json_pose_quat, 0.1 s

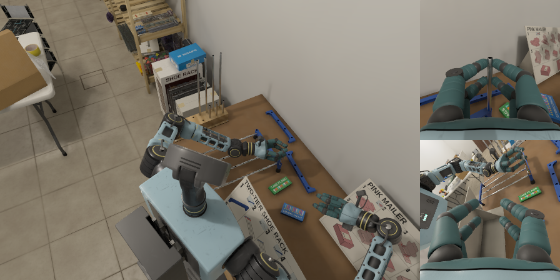R 452 -211 302, -10 92 -38, 74 -18 -64, 34, tips 19 -25 131, 19 25 131, -19 25 131, -19 -25 132. L 599 57 183, 71 -71 1, -71 -71 1, 4, tips 19 10 130, 19 -10 131, -19 -11 131, -19 10 131. Base. Camera -133 -288 1273, 38 45 -81, 75 -66 -1
{"right": {"position": [0.452, -0.211, 0.302], "rotation": [0.525, -0.745, -0.364, -0.191], "gripper": 0.034, "thumb": [0.019, -0.025, 0.131], "index": [0.019, 0.025, 0.131], "middle": [-0.019, 0.025, 0.131], "ring": [-0.019, -0.025, 0.132]}, "left": {"position": [0.599, 0.057, 0.183], "rotation": [0.274, 0.653, -0.266, 0.654], "gripper": 0.004, "thumb": [0.019, 0.010, 0.130], "index": [0.019, -0.010, 0.131], "middle": [-0.019, -0.011, 0.131], "ring": [-0.019, 0.010, 0.131]}, "base": [0.000, 0.000, 0.000]}

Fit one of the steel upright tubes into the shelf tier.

{"right": {"position": [0.453, -0.211, 0.302], "thumb": [0.019, -0.026, 0.131], "index": [0.019, 0.026, 0.131]}, "left": {"position": [0.598, 0.057, 0.181], "rotation": [0.274, 0.654, -0.266, 0.653], "gripper": 0.000, "thumb": [0.018, 0.010, 0.130], "index": [0.019, -0.009, 0.131], "middle": [-0.019, -0.012, 0.131]}}
